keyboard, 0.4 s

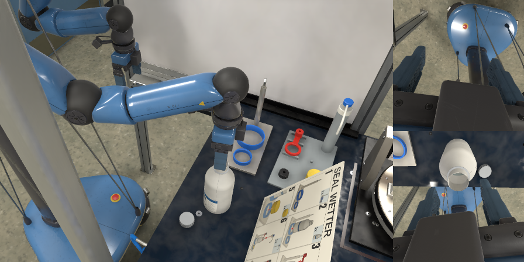R 77 680 539, 0 100 0, -22 0 -98, 62. L -209 742 900, 0 100 0, -35 0 -94, 94. Base. Camera 915, 1 74 67, 100 -2 0

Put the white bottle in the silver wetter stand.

R> f35 w1 x19
